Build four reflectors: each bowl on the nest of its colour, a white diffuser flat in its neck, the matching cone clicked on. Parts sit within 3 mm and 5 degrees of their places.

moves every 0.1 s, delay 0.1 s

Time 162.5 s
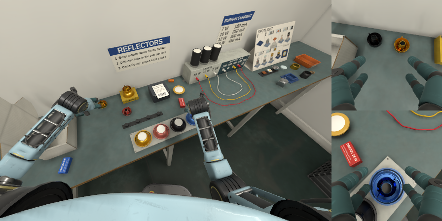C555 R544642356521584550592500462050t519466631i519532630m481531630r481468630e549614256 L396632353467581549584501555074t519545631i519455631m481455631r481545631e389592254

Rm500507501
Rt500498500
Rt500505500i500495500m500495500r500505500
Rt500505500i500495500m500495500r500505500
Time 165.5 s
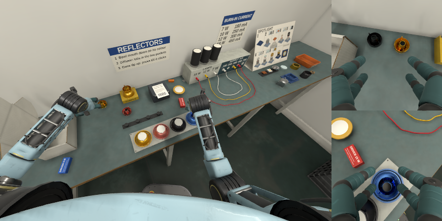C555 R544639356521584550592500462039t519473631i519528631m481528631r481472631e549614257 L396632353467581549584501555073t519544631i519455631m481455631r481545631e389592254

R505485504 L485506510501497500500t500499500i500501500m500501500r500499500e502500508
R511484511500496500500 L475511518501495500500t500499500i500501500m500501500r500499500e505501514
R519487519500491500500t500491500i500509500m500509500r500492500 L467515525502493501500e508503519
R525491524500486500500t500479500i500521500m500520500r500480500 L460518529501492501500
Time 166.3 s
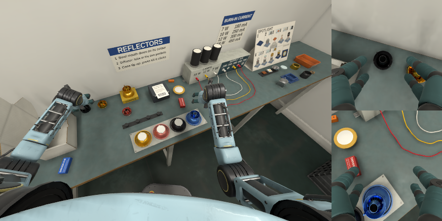C555 R556633369509585553599500484108t519438632i519562632m481562632r481438632e558610267 L374643369460580545575500566069t519542631i519458631m481458631r481542631e395594267

R514498513500492500500 L481507512501496501500
R508498506
hold
L500499499
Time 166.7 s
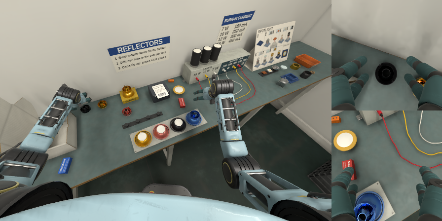C555 R559633372505585553600500491112t519434631i519566631m481566631r481434631e561609270 L369645372458579545573500569069t519542631i519458631m481458631r481542631e397594271

hold
R501500499
L500501500
L499507501
L497514502
L497521503
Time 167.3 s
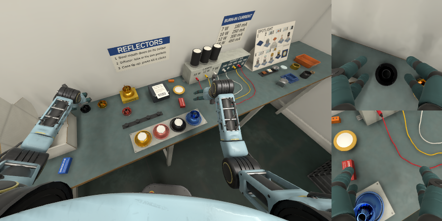C555 R559633372505585553600500491112t519434631i519566631m481566631r481434631e561609270 L369646372458579544573500569069t519542631i519458631m481458631r481542631e398594272

L497524502
L499522501
L500516500
L501508499
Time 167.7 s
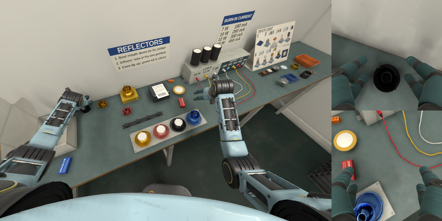C555 R559633372505585553600500491112t519434631i519566631m481566631r481434631e561609270 L367654373458579544573500569069t519542631i519458631m481458631r481542631e401595274

hold
hold
Lt500495500i500508500m500505500r500495500
Li500510500
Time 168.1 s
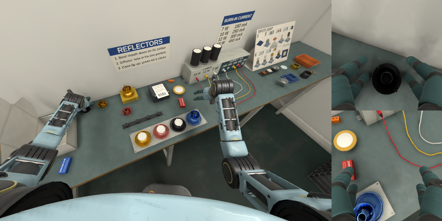C555 R559633372505585553600500491112t519434631i519566631m481566631r481434631e561609270 L367656373458579545573500569068t519542631i519458631m481458631r481542631e401596274

Lt500495500i500505500r500495500
Lt500495500i500505500m500505500r500495500
Lt500495500m500505500r500495500
Lm500505500r500495500
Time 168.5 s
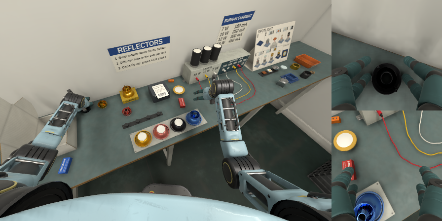C555 R559633372505585553600500491112t519434631i519566631m481566631r481434631e561609270 L368656373458579545573500569055t519536631i519465631m481463631r481537631e401596274

Lt500497500i500505500m500505500r500495500
Lt500494499i500512498m500512498r500488498
Lt500500501i500500499m500503500r500498500
Lt500501501i500497500r500498500
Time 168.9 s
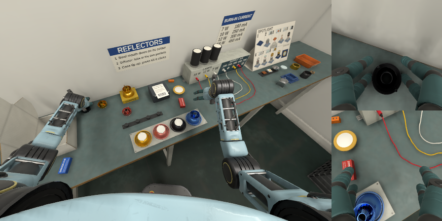C555 R559633372505585553600500491112t519434631i519566631m481566631r481434631e561609270 L368656373458579545573500569041t519530630i519473631m481466631r481534631e401596274

Lr500498500
Lt500501500m500503500r500497500
Lm500504500r500496500
Lm500504499
Lm500505499r500495499
hold
Lm500505499r500494499
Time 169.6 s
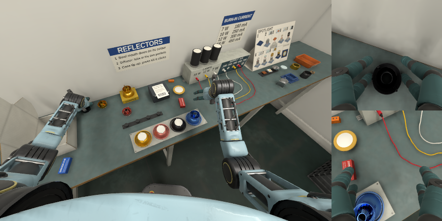C555 R559633372505585553600500491112t519434631i519566631m481566631r481434631e561609270 L367656373458579545573500569048t519533631i519468631m481466631r481534631e401596274

L500498499
Lm500506499
Lr500493500
hold
Lm500507500
Lr500493499
L503492498r500492499
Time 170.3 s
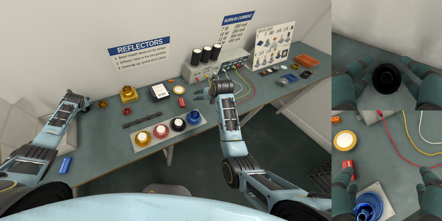C555 R559633372505585553600500491112t519434631i519566631m481566631r481434631e561609270 L367656373458579545573500569048t519533631i519468631m481466631r481534632e401596274

L506484497m500508499e493497496
L516477495500503501500
L529474492500508501500r500492499
L544475488500514500500
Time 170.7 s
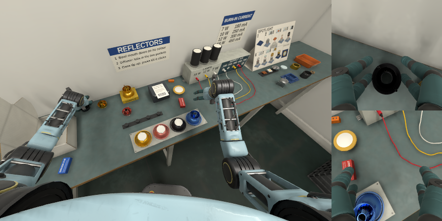C555 R559633372505585553600500491112t519434631i519566631m481566631r481434631e561609270 L370651373459579545574500567048t519533631i519468631m481466631r481534631e399595273

L554475486500517500500m500509499r500491499
L561477484500518500500r500491498e489498479
L563478484500518500500e491498484
L565482483499517499500e494499488
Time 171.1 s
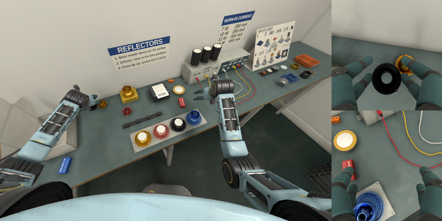C555 R559633373505585553600500491112t519434631i519566631m481566631r481434631e561609270 L391642368469578554587500550048t519533631i519468631m481466631r481534631e394595263

L566486483499516499500m500510498r500490498e499503492
L566489483499515499500m500510499e503505495
L566491483500515500500e506507498
L566493483500517500500r500490499e507507499
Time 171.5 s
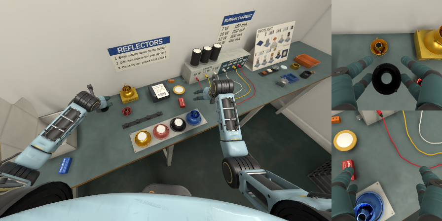C555 R559633373505585553600500491112t519434631i519566631m481566631r481434631e561609270 L413637362479579558594500533048t519533631i519468631m481466631r481533631e394596260

L566495483500520500500m500511498e507507500
L566497483500522499500r500490499e507506501
L566498483500523499500e509507503
L566499483500522499500e512508505
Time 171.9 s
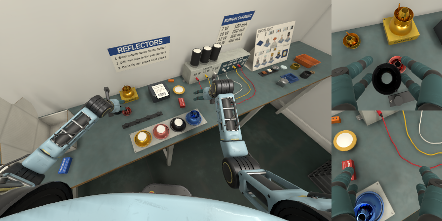C555 R559633373505585553600500491112t519434631i519566631m481566631r481434631e561609270 L433636358491579561599501513048t519533631i519468631m481467631r481534631e396598260

L566500483500521500500m500511498r500489498e515510507
L567501483500520500500e518511509
L567502482500520500500r500488498e520512511
L567502482500520499500e522512512
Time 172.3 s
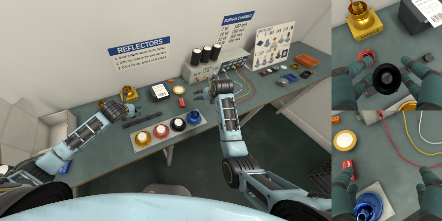C555 R559633373505585553600500491112t519434631i519566631m481566631r481434631e561609270 L456637352506579561599501489049t519533631i519468631m481467631r481534631e400601262

L566502483500519499500e524512512
L566502483500519499500r500488498e527511513
L566503483500519499500r500487498e529510514
L566502483500519500500m500512498e531509515
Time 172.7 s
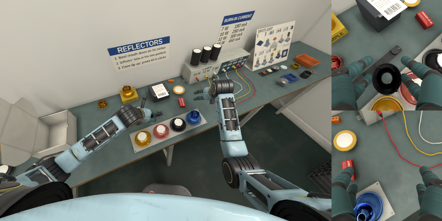C555 R559633373505585553600500491112t519434631i519566631m481566631r481434631e561609270 L479638346520579558594501467049t519533631i519468631m481467631r481534631e408605266

L565502483500518500500e532508515
L563502483500518500500e532507515
L559503484499517499500e531505514
L549502487499514499500r500486498e526503512
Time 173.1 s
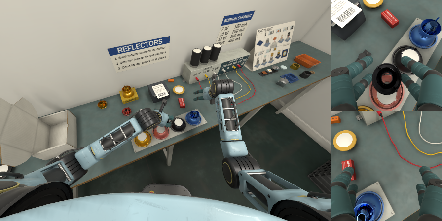C555 R559633372505585553600500491112t519434631i519566631m481566631r481434631e561609270 L504639340533579551584501445049t519533631i519468631m481467631r481534631e422609272

L536501490500510499500
L521500494500506499500
hold
Lr500486498
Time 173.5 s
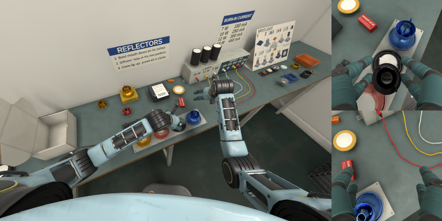C555 R559633372505585553600500491112t519434631i519566631m481566631r481434631e560609270 L514639338538579548578500438049t519533631i519468631m481467631r481533631e427609274

Lm500513498
hold
hold
Lr500485498
hold
L499500499
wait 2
Lm500514498
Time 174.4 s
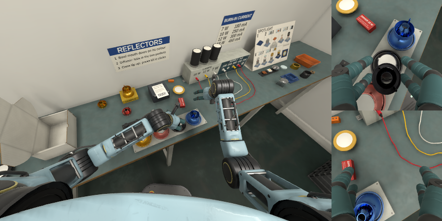C555 R559633372505585553600500491112t519434631i519566631m481566631r481434631e561609270 L514640338538579548578500438049t519533631i519468631m481467631r481533631e427609274

Lr500485497
hold
L501500500
L505500502
L510501504m500515498
L515502507
L517504508
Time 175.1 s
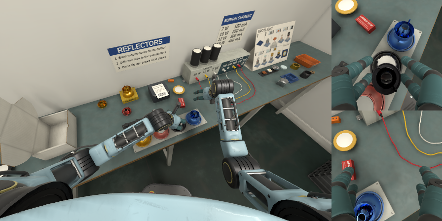C555 R559632373505585553600500491112t519434631i519566631m481566631r481434631e561609270 L515640338538579547578500438049t519533631i519468631m481466631r481533631e429609275

L515507507
L510509504500501500500
L504510502m500516497
L501508502
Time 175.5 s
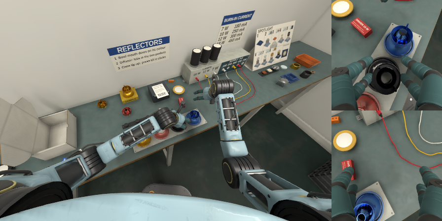C555 R559633372505585553600500491112t519434631i519566631m481566631r481434631e560609270 L521643341538579547578500437049t519533631i519468631m481467631r481533631e434609277

L498505504
L497503506
L496502507r500485496
L497501505t500508500i500491500m500508498r500493498
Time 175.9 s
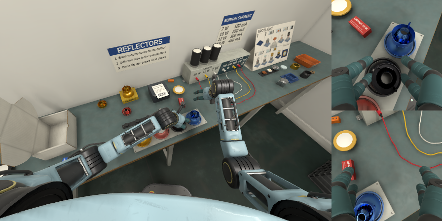C555 R559633372505585553600500491112t519434631i519566631m481566631r481434631e561609270 L520645343539579547578500437049t519533631i519468631m481466631r481533631e434609277

L498501503m500506498r500494498
Lm500505499r500495499
Lm500504499r500497499
Lm500503500r500498500
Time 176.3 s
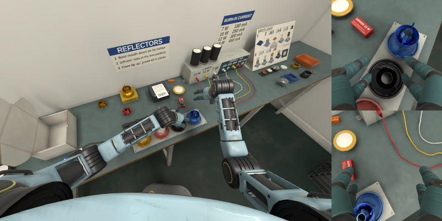C555 R559633372505585553600500491112t519434631i519566631m481566631r481434631e561609270 L520645344539579547578500437064t519540631i519460631m481466631r481534631e434609277

L499499499m500502500r500499500
Lt500501500m500501500r500499500
Lm500499500r500501500
Lm500498500r500501500
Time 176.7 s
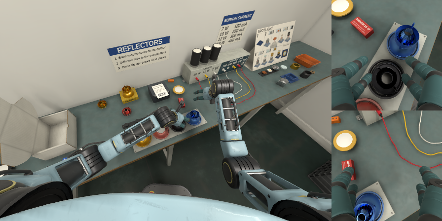C555 R559633372505585553600500491112t519434631i519566631m481566631r481434631e561609270 L520645344539579547578500437065t519541631i519459631m481465631r481535631e434609277

Lm500497500r500502500
Lm500496500r500503500
Lm500496500r500504500
hold
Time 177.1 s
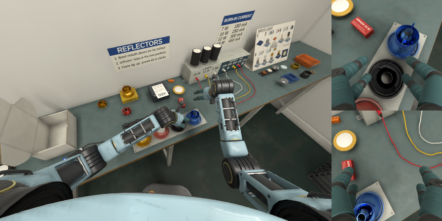C555 R559633372505585553600500491112t519434631i519566631m481566631r481434631e561609270 L520645344539579547578500437066t519541631i519459631m481461631r481539631e434609277

Lm500498500
Lr500502500
Lm500499500
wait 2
L500495499
L500491499t500496499i500504500m500504500r500496500
L500488499t500489499i500517499m500517499r500483499
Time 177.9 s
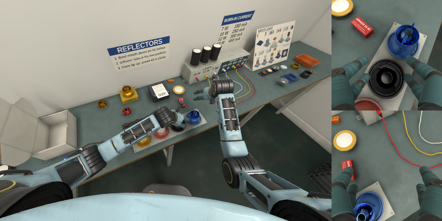C555 R559633372505585553600500491112t519434631i519566631m481566631r481434631e561609270 L520645344539579547578500437066t519541631i519459631m481460631r481541631e434609277

L499489499t500496500i500504500m500504500r500496500
L500492499t500485498i500522496m500521496r500478496
Lt500503500i500495500m500495500r500505500
L500498499r500506501
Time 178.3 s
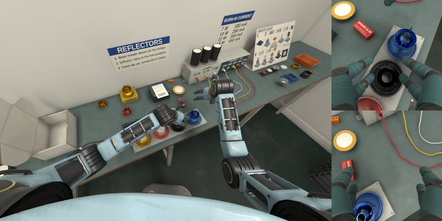C555 R559633372505585553600500491112t519434631i519566631m481566631r481434631e561609270 L520641344539579547578500437046t519532631i519470631m481470630r481530630e434608278

Lt500501501i500498501m500498501r500502502
Lt500490499i500513498m500512498r500487498
Lt500496500i500504500m500504500r500496500
Lt500494499i500509499m500509499r500491498
